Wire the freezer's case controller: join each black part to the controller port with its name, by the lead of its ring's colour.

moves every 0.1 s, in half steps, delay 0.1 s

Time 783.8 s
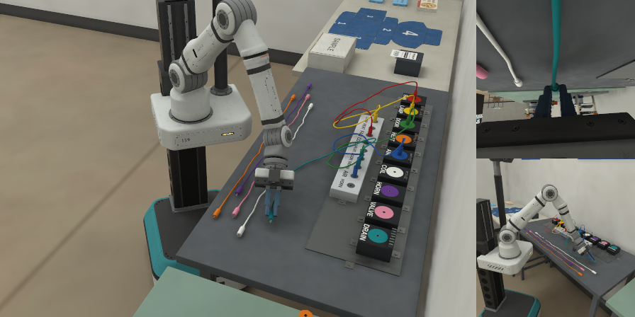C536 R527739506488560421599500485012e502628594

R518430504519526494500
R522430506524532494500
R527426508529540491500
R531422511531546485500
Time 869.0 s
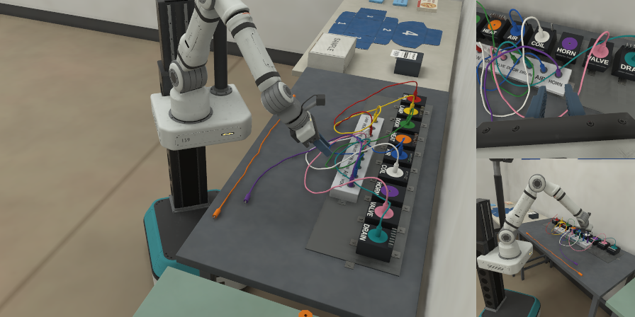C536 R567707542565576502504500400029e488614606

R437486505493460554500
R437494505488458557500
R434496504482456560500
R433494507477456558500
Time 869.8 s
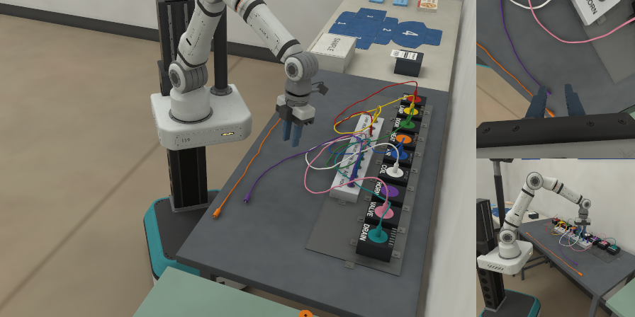C536 R539703543489599491560499420029e490612613

R438530507458458544500
R439546506456458540500
R442558507456460536500
R447568506457462530500
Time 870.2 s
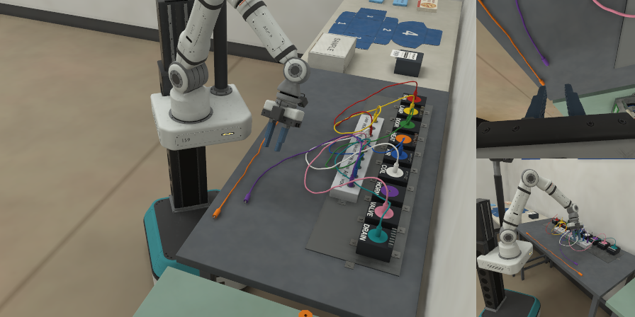C536 R526711544468584455581499442029e489608622

R454574507461466524500
R464578506468472517500
R472576504474480512500
R483566502483488507500
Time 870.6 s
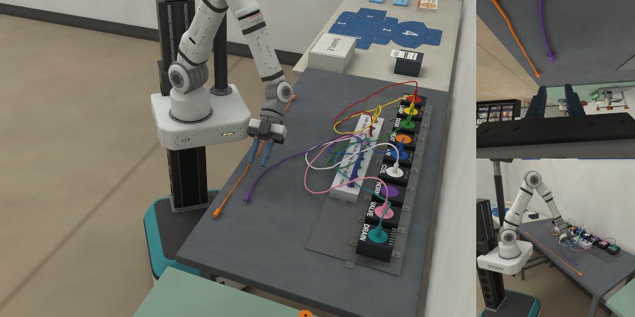C536 R517726546470563428592501462029e494611620

R492556502490492503500
R496540500
R497526499
R498512501
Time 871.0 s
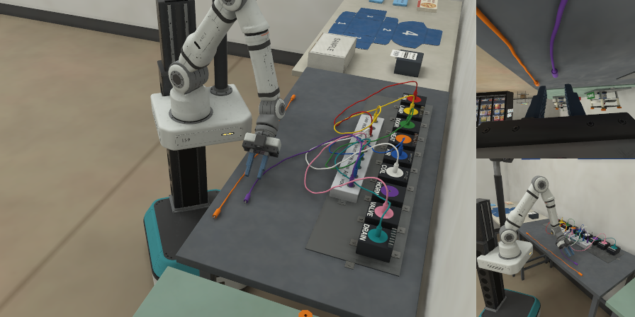C536 R515737546472557423594500467029e504617613

hold
hold
hold
R498502492500500500492
R495506482
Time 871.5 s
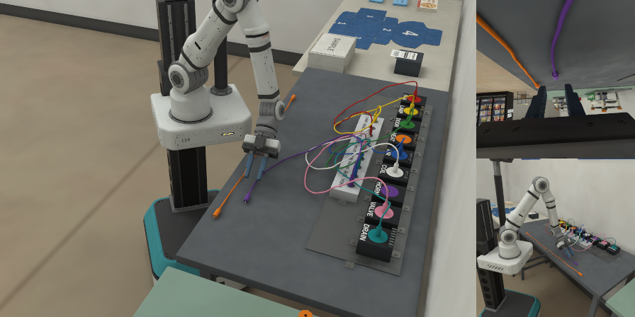C536 R515738546472557423594500467029e505618613

R490514469500498500500
R484518459
R484520459500498500500
R488522466500498500500
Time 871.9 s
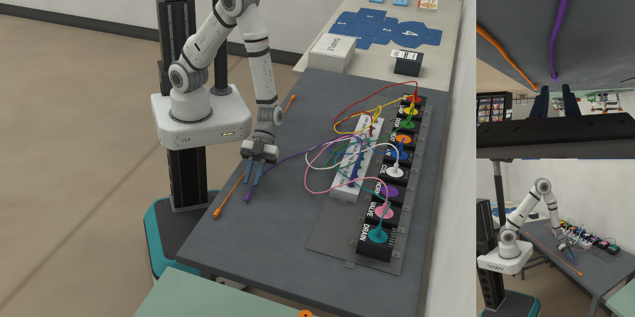C536 R513741540473557423595500467021e504621608

R492522477
R495522487
R496516493
R498510496
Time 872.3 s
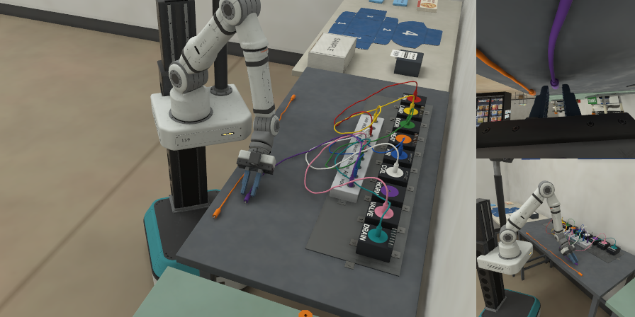C536 R511746534474557422595500468021e505624602

hold
hold
hold
R500500500500500500479
hold
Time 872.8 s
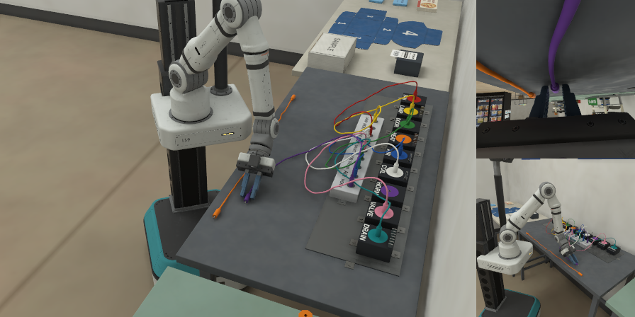C536 R511747534474557422595500468021e506625600

hold
hold
hold
hold
R500490500
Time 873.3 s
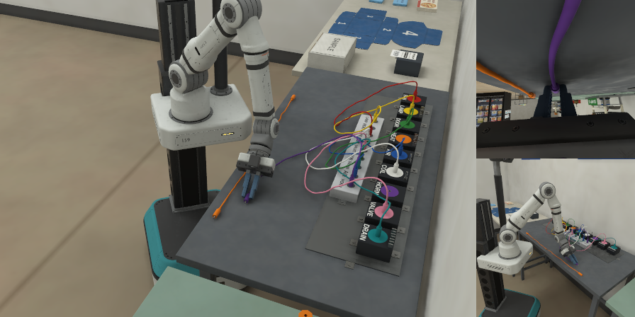C536 R511747534474557422595500468013e506626600

R503478501
R507462501504502498500
R515450499507504496500
R528434496513508495500
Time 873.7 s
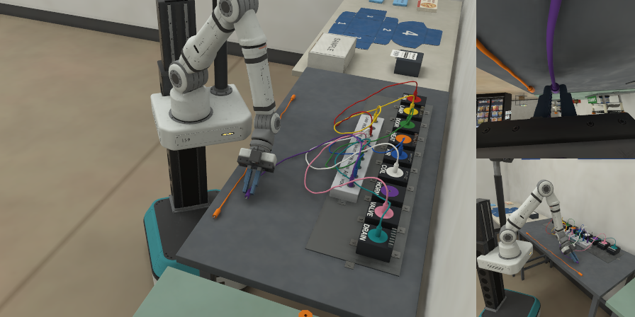C536 R512741534473559424594500467013e503622603

R543422495517514493500
R558414493524518489500
R569414492529522486500
R578416492533526482500
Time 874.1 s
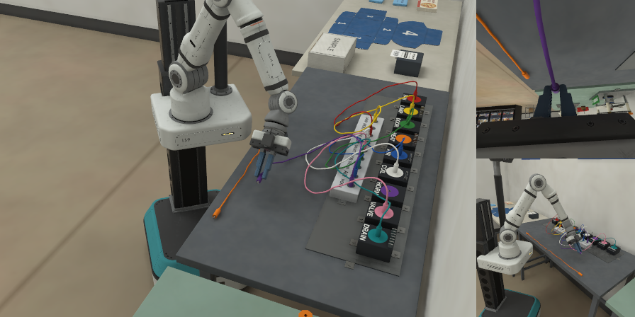C536 R521724533470571436590500457013e496614613

R587420493536528478500
R597432495538528474500
R604448494541532471500
R614470492541536466500
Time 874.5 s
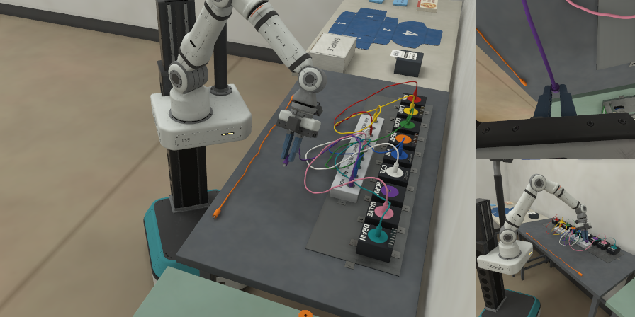C536 R541708531473589464579500439013e497615612

R621486491540538460500
R625496491540540456500
R628502492537540450500
R629504491533542448500
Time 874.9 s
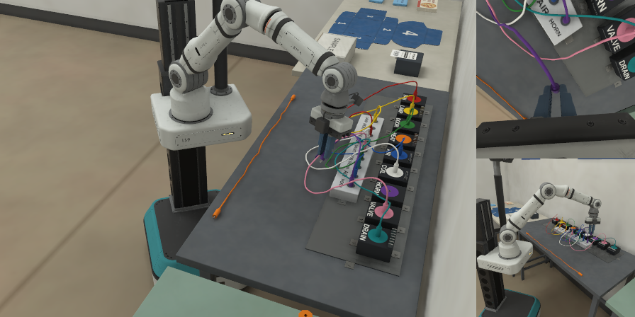C536 R567704530496600497559500420013e506626600

R629502491530542447500
R625506491526540447500
R619514492520538448500
R602532495515532456500
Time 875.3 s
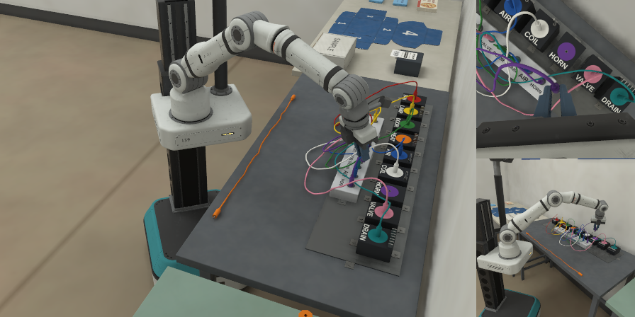C536 R594705528535593513534500406013e512638590

R583548498510524467500
R562568500506516481500
R545578503503510489500
R527572503502506495500
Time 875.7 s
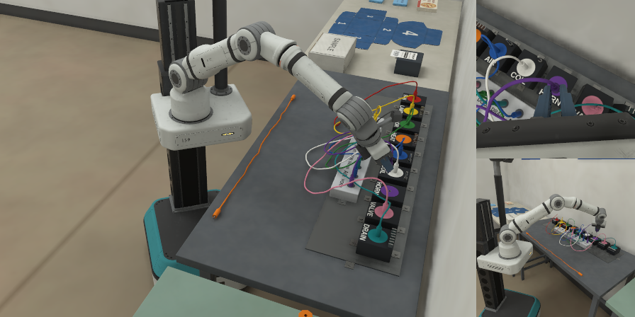C536 R611715528556582512520500402013e516645587

R515556503
R508536502
R505522502
R503510501
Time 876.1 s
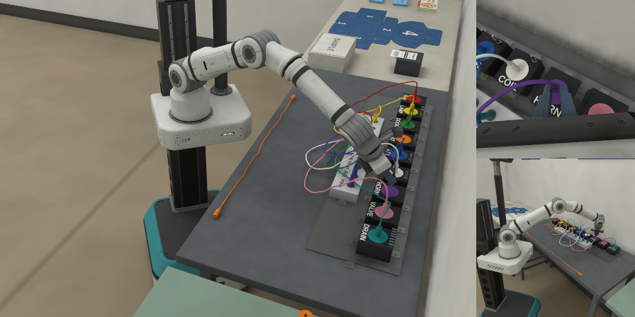C536 R615726528557581511519500402013e520650586

hold
hold
hold
R498506501
R499512503
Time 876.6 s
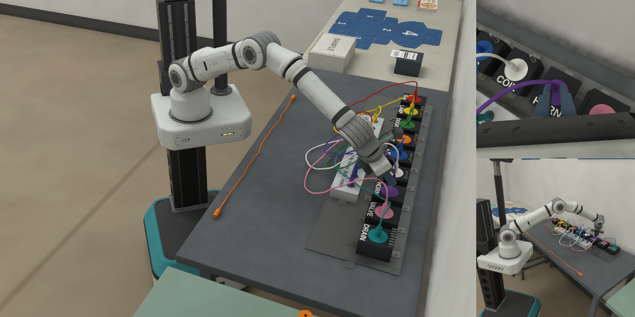C536 R615727528557581511519500402013e520651586

R499518503
R498518501
R500520500
R500520500
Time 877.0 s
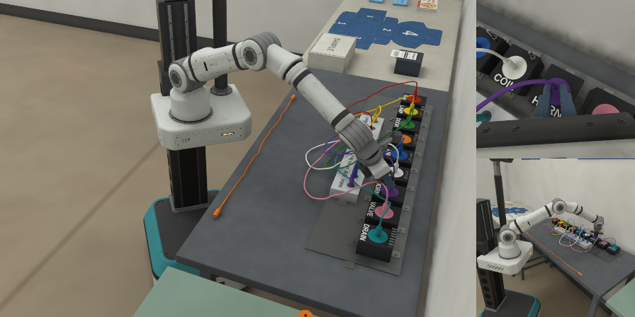C536 R615730529557581511519500402013e521652585

R500524500
R501532502
R501534502
R501536502
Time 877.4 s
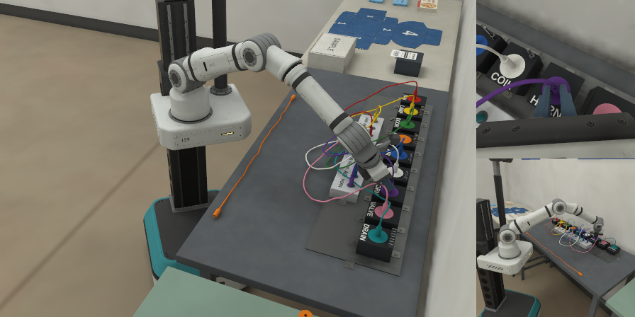C536 R614732528559580511519500402013e521653585

hold
hold
R501522502
R501514502
R501506502
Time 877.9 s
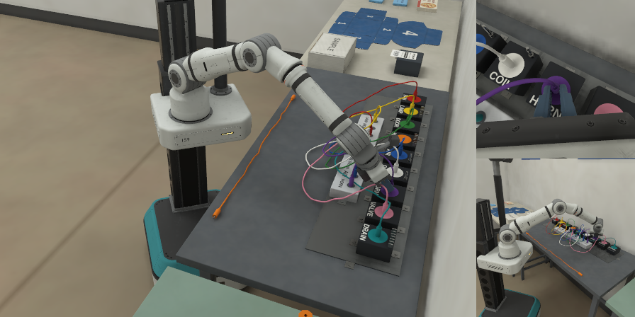C536 R615733528559580511519500402013e521653585

R501498502
R501496502
hold
hold
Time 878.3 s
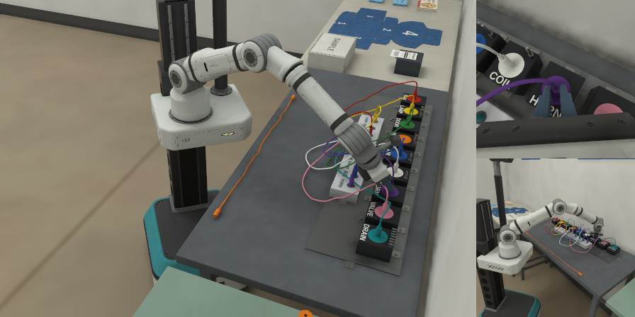C536 R615733528557581511519500402013e521653585

R501496502500500500517
hold
hold
hold
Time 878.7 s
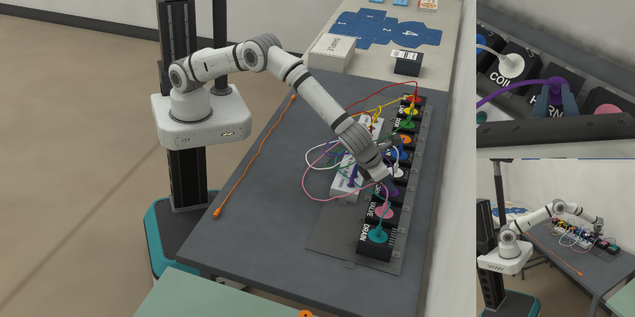C536 R615732529557581511519500402022e521653585

hold
hold
R497496499
R492490498
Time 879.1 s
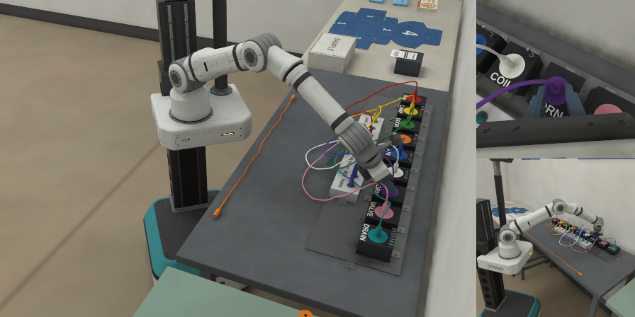C536 R615732529557581511519500402030e521653585

R483476498
R473460497
R460440494
R447422495499500503500
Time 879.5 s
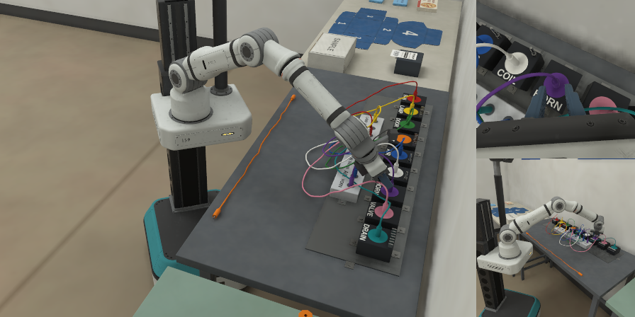C536 R610726528557581511519500402030e518649586

R432418501498500505500
R417422511499500510500
R402436521498498517500
R390454533496496523500
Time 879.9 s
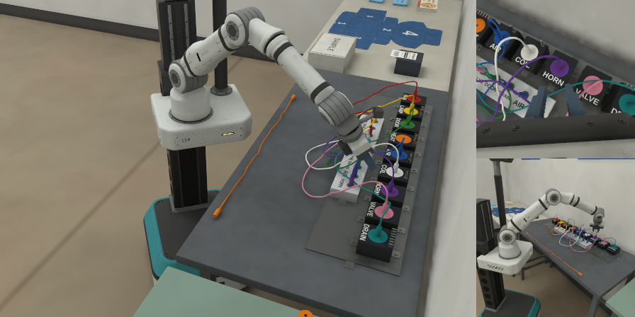C536 R595709529553584510518500402030e509635590

R381470537494494531500
R375484534492488539500
R372492524489478547500
R373496510485470552500
